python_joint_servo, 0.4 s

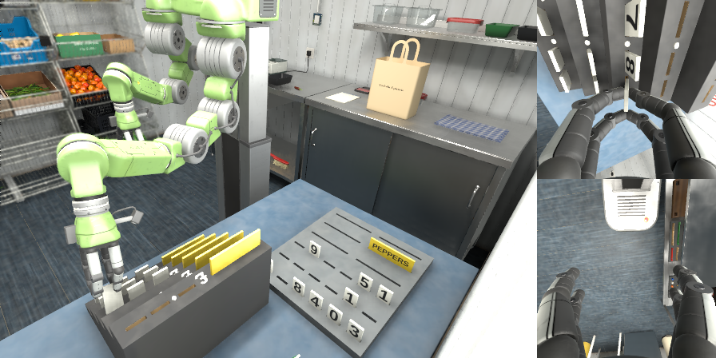R joints -33 -58 96 80 105 165 47, 314 -48 162, 0 0 -100, 0 100 0, 126, tips 18 -74 147, 18 74 147, -18 74 147, -18 -74 147. L joints 27 12 57 45 23 -117 -79, 563 518 165, 15 38 -91, -8 92 37, 0, tips 18 7 146, 18 -9 146, -18 -5 146, -18 5 145. Torso joints 763. Base. Camera 594 1031 678, -55 -65 -52, -78 63 4
right.servo_j([-0.569, -1.013, 1.680, 1.402, 1.827, 2.880, 0.825])
right.gripper.move(0.126)
right.move_thumb(0.018, -0.074, 0.147)
right.move_index(0.018, 0.074, 0.147)
right.move_middle(-0.018, 0.074, 0.147)
right.move_ring(-0.018, -0.074, 0.147)
left.servo_j([0.467, 0.201, 0.993, 0.791, 0.403, -2.037, -1.378])
left.gripper.move(0.000)
left.move_thumb(0.018, 0.007, 0.146)
left.move_index(0.018, -0.009, 0.146)
left.move_middle(-0.018, -0.005, 0.146)
left.move_ring(-0.018, 0.005, 0.145)
torso.move(0.763)
base.move(0.000, 0.000, 0.000)

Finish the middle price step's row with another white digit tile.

right.servo_j([-0.569, -1.009, 1.680, 1.397, 1.827, 2.881, 0.826])
left.servo_j([0.520, 0.315, 0.976, 0.651, 0.555, -2.117, -1.341])
left.move_thumb(0.018, -0.010, 0.137)
left.move_index(0.018, 0.016, 0.132)
left.move_middle(-0.018, 0.018, 0.132)
left.move_ring(-0.018, -0.017, 0.132)
